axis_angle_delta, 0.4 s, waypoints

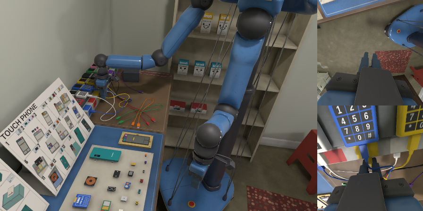R 574 -274 42, -1 0 -100, -39 -92 0, 15. L 323 469 112, 0 0 -100, -72 -70 0, 13. Base. Camera 657 936 792, -28 -78 -55, -96 28 8

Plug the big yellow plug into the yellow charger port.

right position: 1.8 -0.8 0.0; rotation: -0.35 -0.94 0.05 1.8; gripper: 0.0
left position: 0.2 -0.1 0.0; rotation: 0.08 0.25 -0.96 0.4; gripper: 1.3
base: 0.0 0.0 0.0
